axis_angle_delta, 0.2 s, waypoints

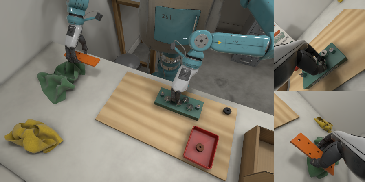R 419 -373 109, 0 0 -100, 98 -18 0, 40, tips 15 19 124, 21 73 125, 4 74 125. L 488 62 54, 0 0 -100, -98 19 0, 11, tips 15 -29 124, 15 -64 125, 7 -45 63. Base. Camera 852 28 592, -53 -19 -83, -27 96 -5

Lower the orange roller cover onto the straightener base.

right position: 0.0 0.0 0.0; gripper: 2.5; thumb: 0.2 1.9 -0.4; index: -0.1 -1.3 -0.3; middle: -0.1 -0.6 -0.2
left position: 0.0 0.0 0.0; gripper: 0.0; thumb: 0.0 0.1 0.0; index: 0.0 0.1 0.0; middle: 0.0 0.0 0.0
base: 0.0 0.0 0.0
